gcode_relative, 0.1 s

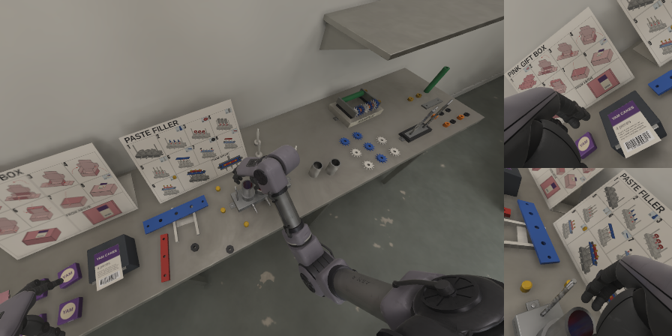R 505 -212 134, 0 1 -100, 86 50 0, 53, tips 15 13 124, 24 81 126, 5 81 126, -11 40 66, -27 38 59. L 443 359 216, 0 0 -100, -100 0 0, 96, tips 15 12 123, 26 -105 124, 5 -106 125, -16 -106 122, -40 -102 103. Base. Head -34 58. Camera 217 -38 776, 44 -30 -85, -56 -83 0

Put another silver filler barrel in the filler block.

T1 G91 G1 X-3.1 Y-16.9 Z9.0 A0.0 B0.0 C-4.3 S53.4
